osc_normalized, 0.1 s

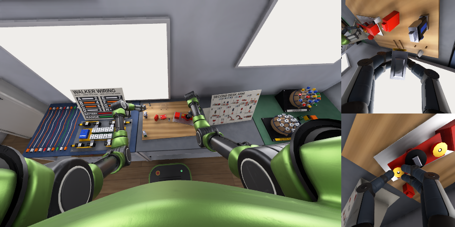R 551 -245 811, 1 0 -100, 69 72 1, 14, tips 0 -17 145, 12 15 146, -12 13 146. L 633 192 878, 25 -73 -64, 51 66 -56, 13, tips 0 15 145, 12 -15 146, -12 -15 146. Base. Camera 100 -5 1703, 49 -4 -87, -8 -100 0

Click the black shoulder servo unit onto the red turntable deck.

[0.000, 0.002, 0.000, 0.001, 0.003, -0.013, 1.00, 0.000, 0.000, 0.000, 0.000, 0.000, 0.000, 0.000, 0.000, 0.000, 0.000, 0.000, 0.000, 0.000, 0.000, 0.000, 0.99, 0.000, 0.000, 0.000, 0.000, 0.000, 0.000, 0.000, 0.000, 0.000, 0.000, 0.000, 0.000]
